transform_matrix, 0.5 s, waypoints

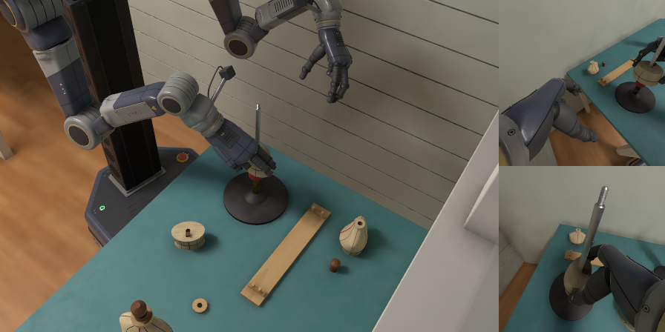R 509 19 158, -1 44 -90, 100 2 0, 77, tips 15 2 124, 24 94 125, 6 94 125, -10 42 56, -22 42 51. L 470 266 200, -3 -42 -91, -100 9 0, 92, tips 15 7 124, 23 -100 125, 7 -100 125, -10 -40 66, -21 -39 60. Base. Camera 1035 -482 989, -47 44 -77, 67 74 1
right matrix: -0.023 1.000 -0.008 0.509 0.897 0.024 0.442 0.019 0.442 0.003 -0.897 0.158; gripper: 0.077; thumb: 0.015 0.002 0.124; index: 0.024 0.094 0.125; middle: 0.006 0.094 0.125; ring: -0.010 0.042 0.056; little: -0.022 0.042 0.051
left matrix: -0.080 -0.996 -0.033 0.470 -0.902 0.087 -0.422 0.266 0.424 -0.004 -0.906 0.200; gripper: 0.092; thumb: 0.015 0.007 0.124; index: 0.023 -0.100 0.125; middle: 0.007 -0.100 0.125; ring: -0.010 -0.040 0.066; little: -0.021 -0.039 0.060
base: 0.000 0.000 0.000

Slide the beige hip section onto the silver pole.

right matrix: -0.023 1.000 -0.008 0.510 0.897 0.024 0.442 -0.016 0.442 0.003 -0.897 0.166; gripper: 0.096; thumb: 0.015 -0.012 0.123; index: 0.024 0.103 0.125; middle: 0.006 0.107 0.125; ring: -0.010 0.039 0.059; little: -0.022 0.042 0.054
left matrix: -0.080 -0.996 -0.033 0.470 -0.902 0.087 -0.422 0.266 0.423 -0.004 -0.906 0.201; middle: 0.007 -0.101 0.125; ring: -0.010 -0.041 0.066
